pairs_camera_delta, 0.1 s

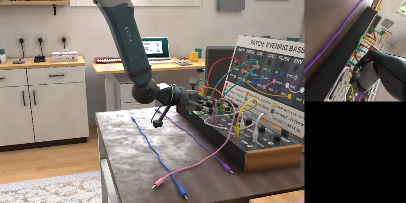R 199 28 925, 91 36 -22, 32 -27 91, 0, tips 17 37 106, 19 53 108, 6 44 69. Camera 1188, -1 -96 -28

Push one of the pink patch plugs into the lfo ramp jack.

position x=+1 y=-1 z=+0 rotation rx=-0.3 ry=+0.1 rz=-0.2 grip=+5 thumb thumb_x=+1 thumb_y=-5 thumb_z=+1 index index_x=-1 index_y=+9 index_z=+0 middle middle_x=+0 middle_y=+0 middle_z=+5
